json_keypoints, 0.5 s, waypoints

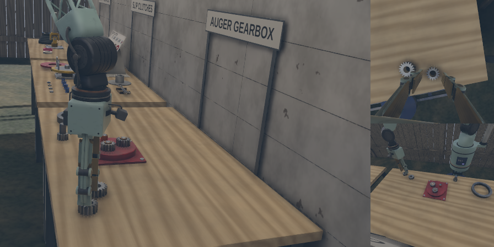R 532 -597 62, 0 2 -100, -34 -94 -1, 68. Camera 393 -1559 546, 35 89 -29, 93 -34 10
{"arm": {"points": [531.8, -598.9, 182.4, 546.6, -555.6, 63.0, 517.0, -638.5, 61.7]}}

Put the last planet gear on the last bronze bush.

{"arm": {"points": [533.1, -598.1, 153.8, 548.0, -556.9, 33.8, 518.1, -639.7, 33.9]}}
